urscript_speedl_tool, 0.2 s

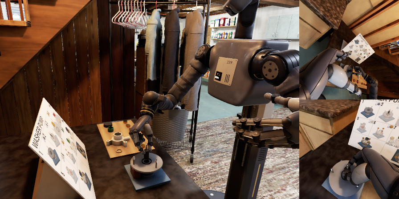R 0 400 651, 32 84 -44, -81 0 -58, 6, tips 15 32 124, 15 61 125, 7 45 63, -10 42 56, -22 41 51. L 236 138 398, -50 11 86, 76 -41 50, 96, tips 15 12 123, 21 -106 124, 4 -106 125, -13 -107 122, -28 -104 102. Base. Camera 1281, 1 29 96, 100 -3 0

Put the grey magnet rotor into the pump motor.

speedl(in_tool([-0.008, -0.003, 0.017, 0.00, 0.00, 0.00]), a=5) # right
rq_move(255) # right
set_thumb([0.000, 0.000, 0.000]) # right
set_index([0.000, 0.000, 0.000]) # right
set_middle([0.000, 0.000, 0.000]) # right
set_ring([-0.004, 0.006, -0.005]) # right
set_little([0.000, 0.000, 0.000]) # right
speedl(in_tool([0.000, 0.000, 0.000, 0.00, 0.00, 0.00]), a=5) # left
rq_move(0) # left
set_thumb([0.000, 0.000, 0.000]) # left
set_index([0.000, 0.000, 0.000]) # left
set_middle([0.000, 0.000, 0.000]) # left
set_ring([0.000, 0.000, 0.000]) # left
set_little([0.000, 0.000, 0.000]) # left
set_base([0.000, 0.000, 0.00])
